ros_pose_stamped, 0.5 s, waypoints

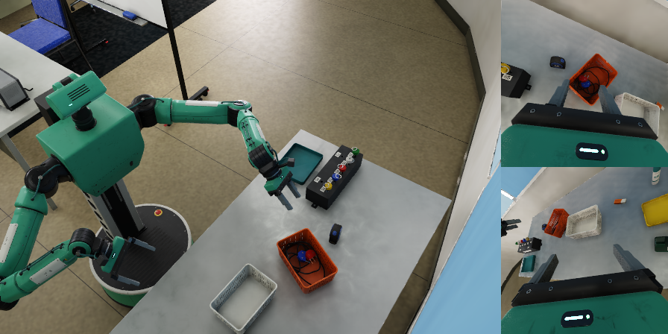R 600 -212 286, 66 46 -60, 22 -87 -44, 110. L 816 311 276, 67 5 -74, 21 -97 12, 58. Camera 1341 -430 1535, -46 46 -76, 75 66 -5
right_pose: {position: {x: 0.5998, y: -0.2124, z: 0.2865}, orientation: {x: -0.893, y: -0.017, z: -0.373, w: 0.252}}
right_gripper: {position: 0.1100}
left_pose: {position: {x: 0.8155, y: 0.3109, z: 0.2757}, orientation: {x: 0.926, y: 0.118, z: 0.359, w: 0.019}}
left_gripper: {position: 0.0580}

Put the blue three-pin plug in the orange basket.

finished: true
